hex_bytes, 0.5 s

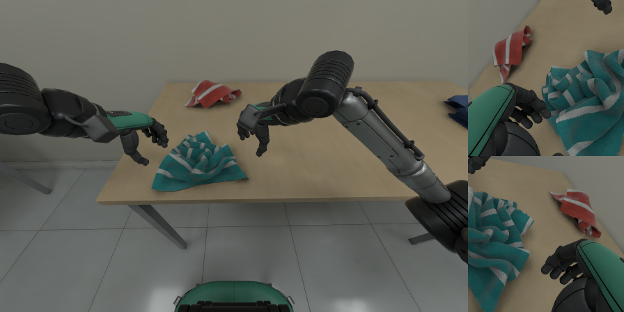R 45 281 290, -2 100 4, -51 -5 86, 53, tips 15 14 125, 21 81 125, 4 82 125, -13 82 122, -27 83 109. L -201 284 263, 1 100 3, -39 3 -92, 48, tips 15 -18 124, 21 -80 125, 4 -82 125, -12 -81 122, -27 -83 109. Base. Head 0 35. Camera 1196, 0 75 66, 100 0 0

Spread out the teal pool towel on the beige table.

9C087E93B85C8376AB8917FF8318027FF7D48018017E88018007D28008017D88007FE8618F67F280E8CF8AF7FF8698147FF80980680182480C8018268007FB82C801800800800800800
